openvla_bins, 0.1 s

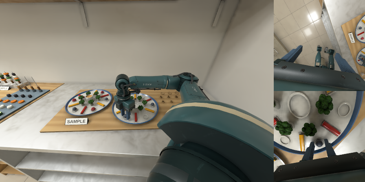R -64 139 519, 0 86 52, 75 34 -56, 34. L -507 22 78, 0 85 52, 66 -39 64, 110. Base. Head -49 32. Camera 427, 0 -85 -52

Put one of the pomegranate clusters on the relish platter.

128 126 127 128 128 128 78 128 128 128 128 128 128 255 128 128 128 128 128
